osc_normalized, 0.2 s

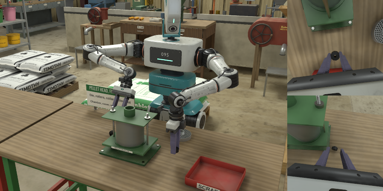R 444 -155 116, 57 -3 -82, -3 -100 1, 45. L 547 257 75, 0 0 -100, -100 -6 0, 34. Base. Camera 1768 793 879, -80 -47 -37, -50 87 -1

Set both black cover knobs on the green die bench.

[-0.010, 0.002, -0.207, -0.002, -0.164, -0.092, 0.30, -0.003, 0.066, -0.187, 0.000, 0.005, -0.072, 1.00, 0.000, 0.000, 0.000]
